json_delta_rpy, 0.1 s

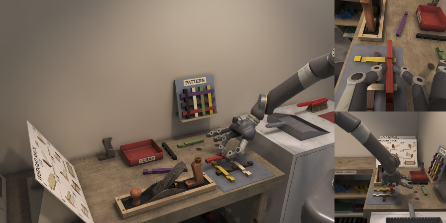R 595 -153 68, 27 61 -74, 93 -37 4, 11, tips 0 -20 175, 30 123 159, 0 15 178, -30 126 155. Base. Camera -20 894 793, 62 -67 -41, -73 -68 1

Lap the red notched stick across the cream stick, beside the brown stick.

{"arm": {"position": {"x": -3.9, "y": -6.0, "z": -5.5}, "rotation": {"roll": -0.3, "pitch": -0.1, "yaw": -0.4}, "grip": 0.00}}
